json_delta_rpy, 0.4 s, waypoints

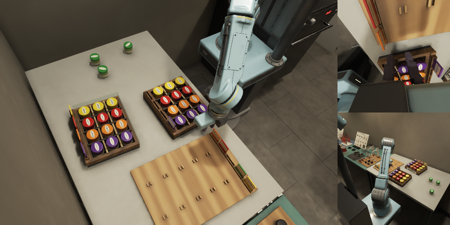R 481 332 101, 0 1 -100, 100 -7 0, 23. Base. Camera 914 581 861, -36 -41 -84, -83 55 9

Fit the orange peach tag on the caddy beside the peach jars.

{"arm": {"position": {"x": -30.0, "y": 25.5, "z": -15.3}, "rotation": {"roll": 0.0, "pitch": 0.0, "yaw": -0.8}}, "base": {"forward": 0.0, "left": -0.1, "turn_left": 0.0}}
